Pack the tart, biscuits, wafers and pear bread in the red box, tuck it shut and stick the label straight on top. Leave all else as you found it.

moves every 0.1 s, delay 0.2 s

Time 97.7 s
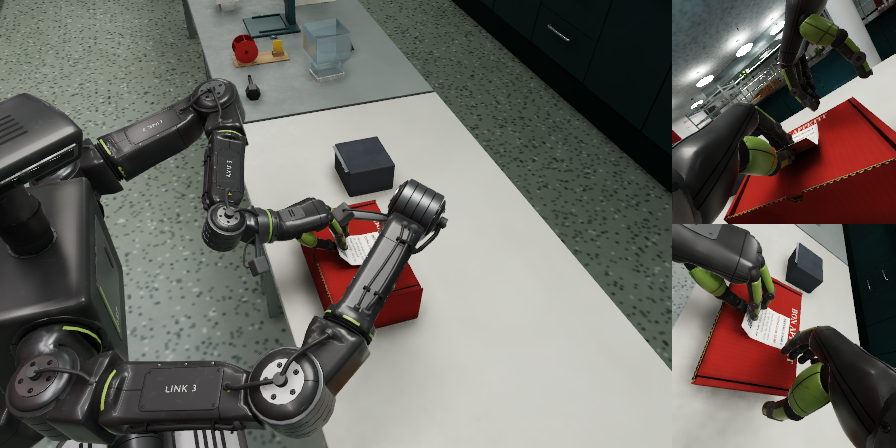C544 R522679408499599486501514599071t515504625i521589625m504590625r488590622l473592608e485649332 L499684426556581516426558467000t515458624i524449626m506446625r490457556l478459551e440648485

R491504520
R488507528
R488509530
R490512524
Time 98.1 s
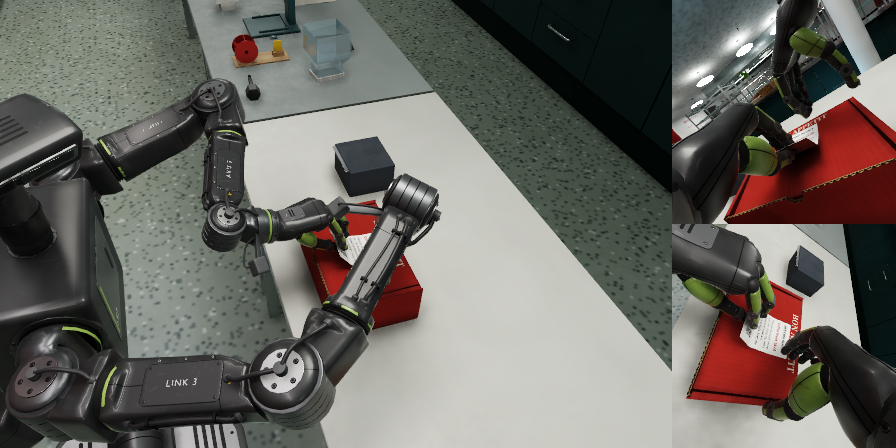C544 R520680413499599486501514599071t515504625i521589625m504590625r488590622l473592608e485648334 L499684426556581516426558467000t515458624i524449626m506446625r490457556l478459551e440648485

R493514515
R497513506
R498511502
R499506499
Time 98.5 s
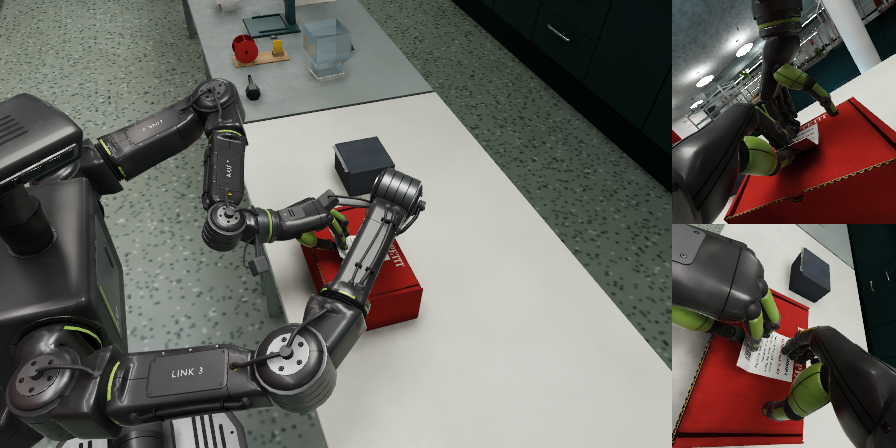C544 R517686422499599486501514599071t515504625i521589625m504590625r488590622l473592608e485651340 L499684426556581516426558467000t515458624i524449626m506446625r490457556l478459551e440648485

hold
Rm500502501
hold
Rm500503501 Lt503490496i498507497m500504498
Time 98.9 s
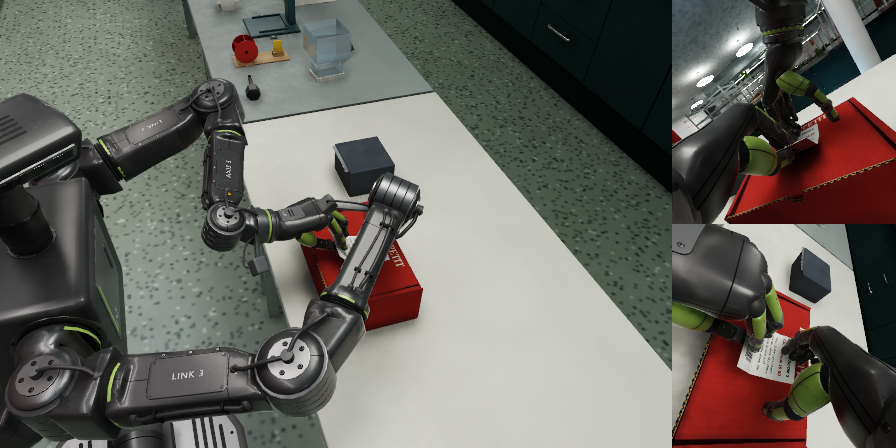C544 R517687423500599488501512599070t515504625i521589625m504588624r488590622l473592608e486652340 L499684426557581516426558467000t515458624i524449626m506446625r490457556l478459551e440648485

Rm500503502 Lt501496499i499502499m500501499
R499504499 Lt500501500i500499500m500499500
Rm500504502 Lt500503500i500497500m500497500
Lt500505500i500495500m500495500
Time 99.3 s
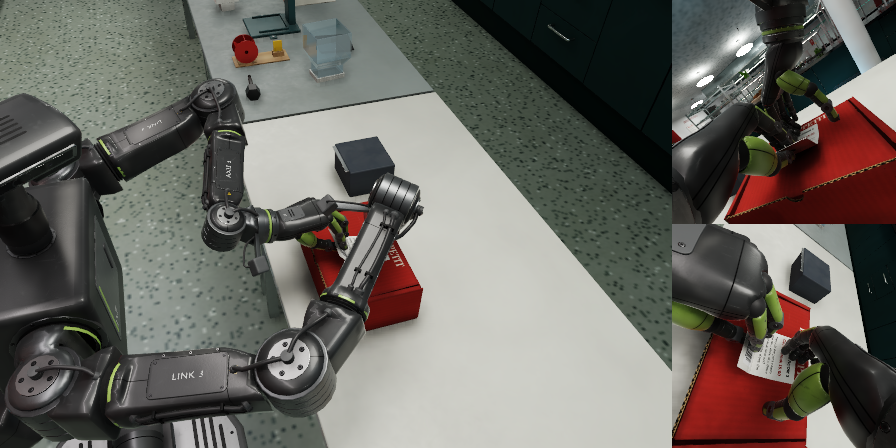C544 R517687423500599488501512599070t515504625i521589625m504588625r488590622l473592608e486652340 L499684426556581516426558467000t515459624i524448626m506446625r490457556l478459551e440648485

Rm500505502 Lt500512499i500487500m500490500r500502503l500500503
Lt501513500i500490500m500494501l500501503
Rm500506502 Lt501512500i500494500r500502506l501502506
Lt501507500m501499500r500500504l500501504
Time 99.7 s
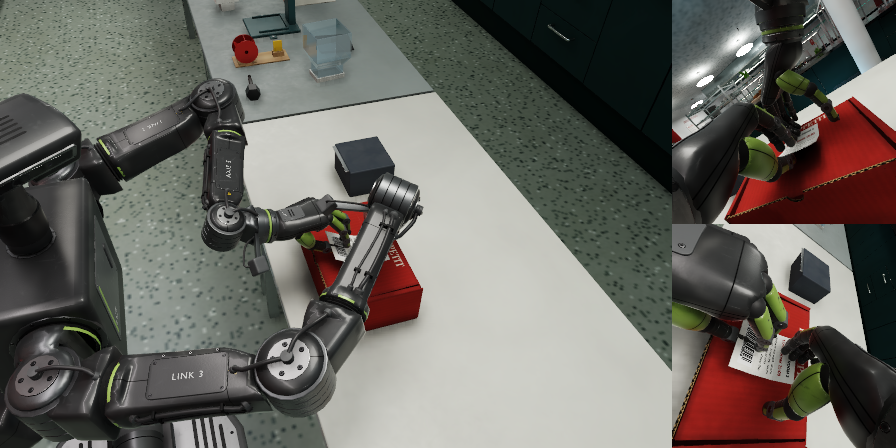C544 R517687423500599488501512599070t515504625i521589625m504588625r488590622l473592608e486652340 L499684426556581516426558467012t515465624i524439626m506438625r490458558l478459552e440648485

Rm500507501 Lt500499500r500500503
Rm500507501 L498499500t500496500r500500502l500500502
L492496498r500500502
R500504499 L485493498500501500500r500500502
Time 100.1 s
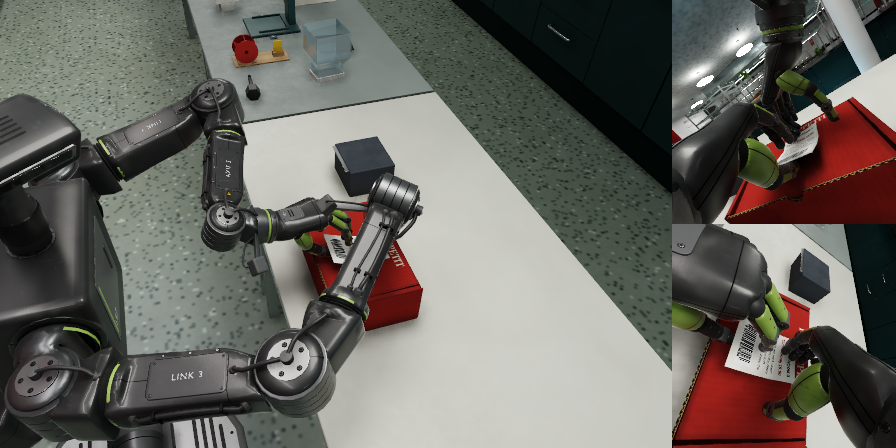C544 R517687423500599488501512599070t515504625i521589625m504588626r488590622l473592608e486652340 L499684426556581516426558467022t515473624i524436626m507436625r490459563l478460557e440648485

Rm500507501 L484490505500506503500r500500502l501500501
Rm499507501 L486489515501511505500
L488489522502514507500r500501501
R499503500m499507501 L489489527502515508500e458494543
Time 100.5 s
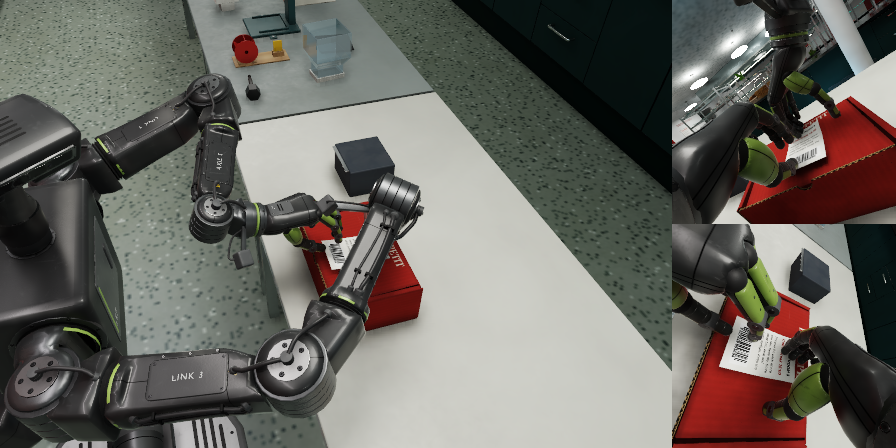C544 R517687422500599488501512599071t515504625i521589625m504589625r488590622l473592608e486652340 L493681426555582513422556472020t516471624i524436626m507436625r490459565l479460559e438647487

R500496500 L491487532501516509500e449496544
R498488499 L492486538501515510500e445500540
R486485496m500504500 L494486544500511511500e447502533
R475488491m500496499 L495485548499507511500e453502524
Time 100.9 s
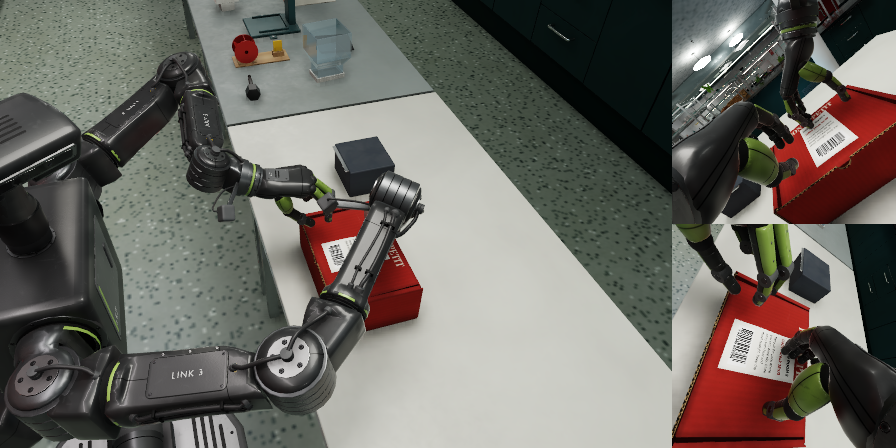C544 R517686423499599487501513599073t515504625i521589625m503594626r488590622l473592608e485652340 L489677438546588504412547493020t515471624i524436626m507436625r490460566l479460559e420645505

R477498491m501494499 L497485550500505511500e460502518
R485507493 L498487548500504511500
R493513497 L499490538500503509500
R498515499m500499500 L500493527500502507500
